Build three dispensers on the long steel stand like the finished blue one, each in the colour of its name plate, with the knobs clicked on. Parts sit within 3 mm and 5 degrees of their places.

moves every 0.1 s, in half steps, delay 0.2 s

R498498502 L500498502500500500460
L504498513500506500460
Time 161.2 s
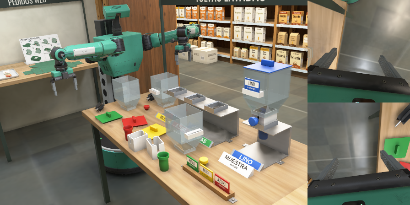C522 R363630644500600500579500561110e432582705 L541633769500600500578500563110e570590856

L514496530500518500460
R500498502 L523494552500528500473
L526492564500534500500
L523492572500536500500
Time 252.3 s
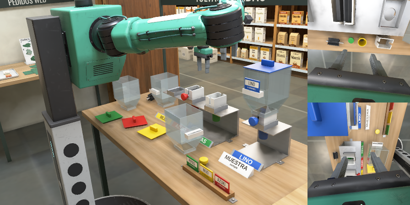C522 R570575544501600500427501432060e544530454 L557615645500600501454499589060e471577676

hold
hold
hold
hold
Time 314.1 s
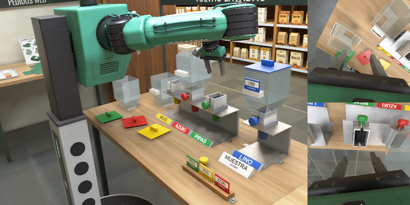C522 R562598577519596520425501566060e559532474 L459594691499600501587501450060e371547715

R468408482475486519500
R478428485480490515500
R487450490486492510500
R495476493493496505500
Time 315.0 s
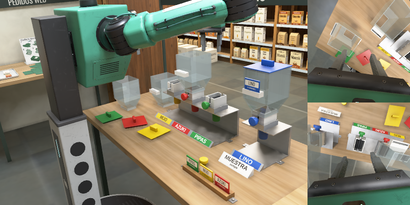C522 R556573574500600500417500556060e560519480 L459594691499600501587501450060e371547715

R500500500 L498500500
hold
R498500498
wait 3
B497505500
L498498500 B492514500
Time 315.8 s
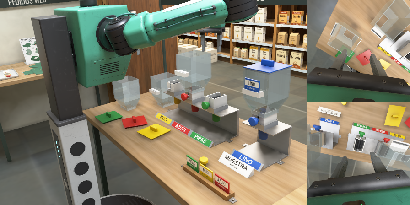C522 R556574574500600500417500556060e560519480 L459594691499600501587501450060e370547715

B487525500
B482534500
B476543500
B472550501
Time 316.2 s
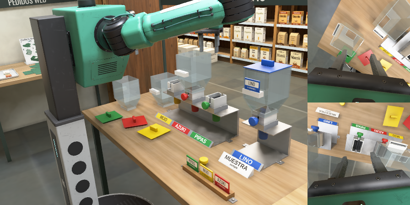C522 R552574576500600501417500556060e554519483 L455594693499600501587502450060e365547717

B469556501
B468559500
B467561500
B467561500
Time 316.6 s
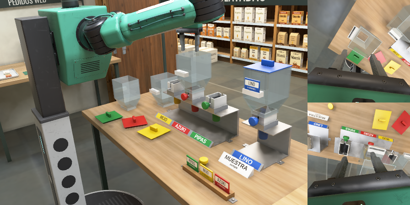C522 R531574587500600500417500555060e535519494 L434594704499600501587501451060e345547728

B468559501
B470555500
B473549501
B477542500
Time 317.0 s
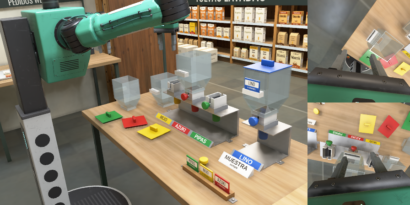C522 R506574601501600500417500555060e510519508 L408594718500600501587501451060e320547742

B482534500
B487524500
B492514501
R503500496500500500500
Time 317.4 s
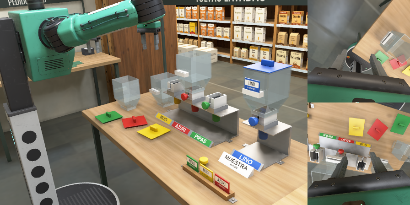C522 R487574611501600500417501555060e491519518 L390594728500600501587501451060e302547752

hold
hold
hold
hold
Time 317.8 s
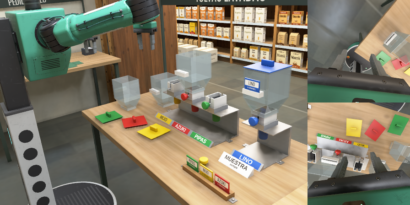C522 R484574613501600500417501555060e488519520 L387594730499600501587501451060e298547753

R505516480498496502500
R520538458494492503500
R533560438489488507500
R538568426487484508500
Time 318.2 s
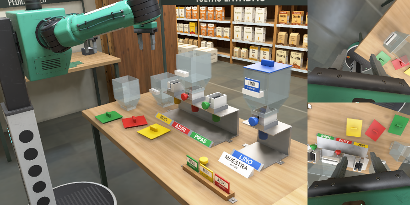C522 R484575612500600499416501554060e488519519 L386594730500600501587501451060e298547753

R541574421485482508500
R539576421483480508500e490526468
R539576421483480508500
R539574423483480506500
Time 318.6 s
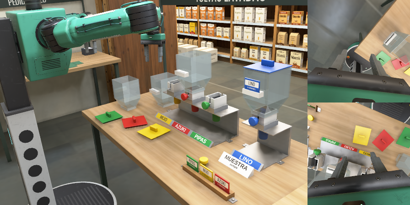C522 R492589598495599490411500545060e486527511 L387594730499600501587501451060e298547753

R539576421481482506500
R537574420481482506500
R537574420481480506500
R537574420481480504500e499518496
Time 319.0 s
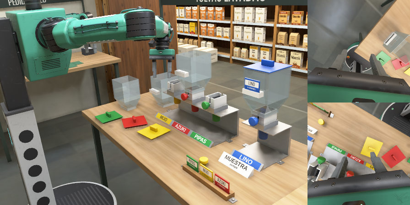C522 R501605582493597477405501532060e484533506 L387594730499600501587501451060e298547753

R539574421482480502500e499514496
R539574421482480502500e500518498
R539572421482480502500e503524505
R539572419482482502500e505520507
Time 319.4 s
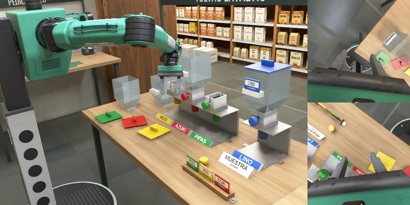C522 R509621566494593463402501518060e483537504 L387594730499600501587501451060e298547753

R539572419482482500500
R541572419482480500500
R541570419480480499500e503540508
R543568419480480497500
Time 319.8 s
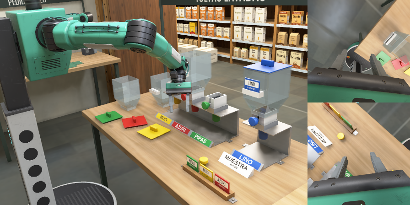C522 R518636549498587450400501505060e484541504 L387594730499600501587501451060e298547753

R543566419482480498500
R544564417482480496500e503542510
R541562421482482496500e499544508
R538560428484484496500
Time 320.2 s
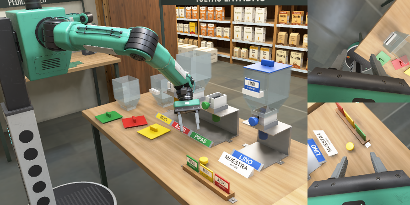C522 R527651532506579439400500490060e484549506 L387594730499600501587501451060e298547753

R529550447490488497500
R518538468
R508518485
hold
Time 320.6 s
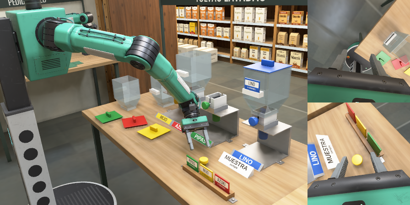C522 R535664518515571432402500479060e484557508 L387594730499600501587501451060e298547753

hold
hold
hold
hold
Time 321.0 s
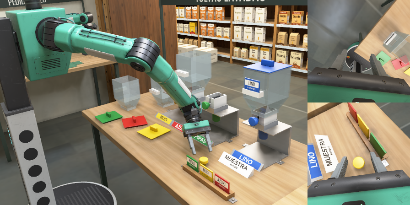C522 R537666516516571432402501478060e484558508 L387594730499600501587501451060e298547753

hold
hold
R498496500
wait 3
R504516501
R508534501500498500500
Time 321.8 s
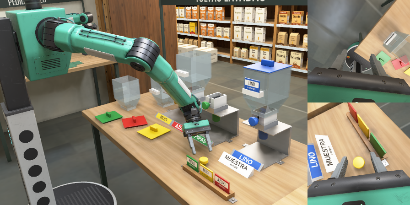C522 R537666516516571432402501478060e484558508 L387594730499600501587501451060e298547753

R506544503
R502542500
R500532500
R498522500
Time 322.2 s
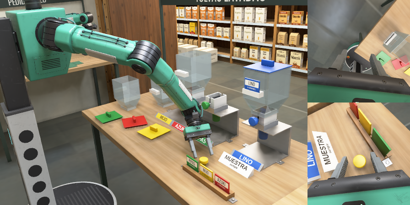C522 R538672516516571432403501478060e485562512 L387594730499600501587501451060e298547753

R498512502
R498502500
hold
hold
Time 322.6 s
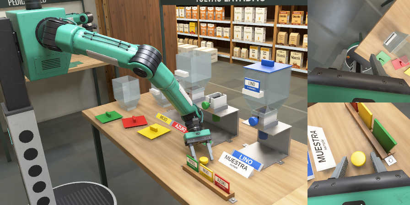C522 R538677516516571432403501478060e485566515 L387594730499600501587501451060e298547753

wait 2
R498498500500500500460
R498498500500500500460
R498498500500500500460
R498498500500500500490
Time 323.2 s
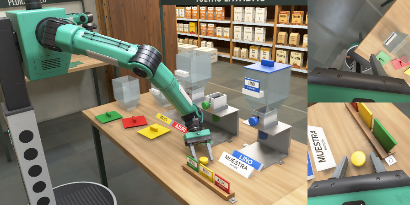C522 R538677516516571432403501478047e485565515 L387594730499600501587501451060e298547753

R498486502502502500490
R495466509508506501490e502474486
R486452526516512502500
R475454553526520503500
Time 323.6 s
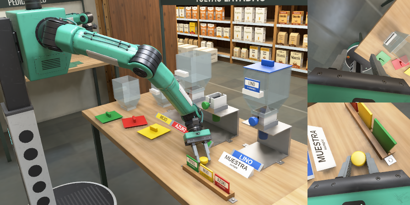C522 R538677516516572432402501478036e485565514 L387594730499600501587501451060e298547753

R468462572530524504500
R465472582530524504500
R464478586530524502500
R464484588532524500500e499490494
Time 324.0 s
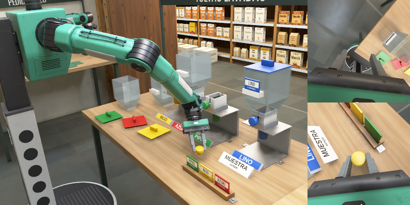C522 R534668526507582443400501490036e484558508 L387594730499600501587501451060e298547753

R464486588533524498500e499490496
R464488588533524498500e499494496
R464488588533524496500
R464488588531524494500
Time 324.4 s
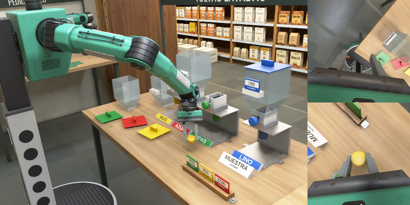C522 R527665544498592462400501508036e483556506 L387594730499600501587501451060e298547753

R466482588531524494500
R466482586531524492500
R466480584529524492500
R466476584530524490500e499494496
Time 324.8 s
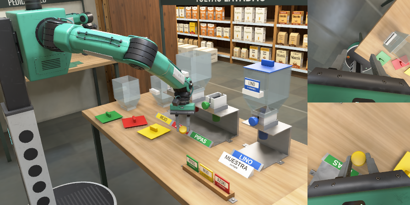C522 R519662563497599484403501525036e482556504 L387594730499600501587501451060e298547753

R468472585530524488500
R471470583528524486500
R471468581528524486500
R471466581528524486500
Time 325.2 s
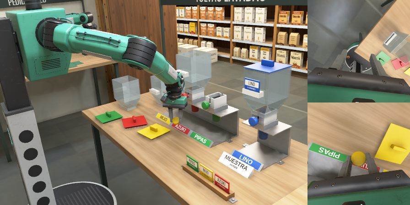C522 R513657581503600506409501542036e482555503 L387594730499600501587501451060e298547753

R473464581526526483500
R475464581525526481500
R477464582525524479500
R477466582525524479500e514524534
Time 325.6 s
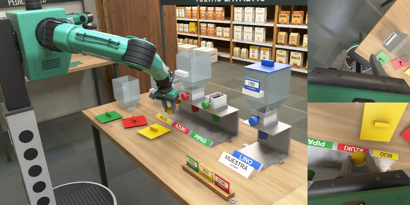C522 R507651597516596523418500557036e481557503 L387594730499600501587501451060e298547753

R479466582523524479500
R481466582523524477500
R483468582521524477500
R485470581521526477500
